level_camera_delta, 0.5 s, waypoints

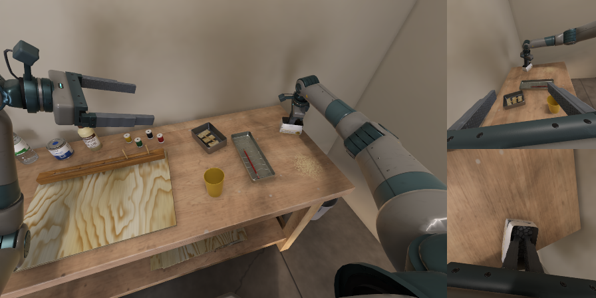R 341 613 774, 4 96 29, 17 -29 94, 13. L -216 268 422, 72 44 54, 54 14 -83, 128. Camera 648, 0 72 70, 100 0 0

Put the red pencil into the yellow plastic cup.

R487432484502507505500 L500500500500500500500
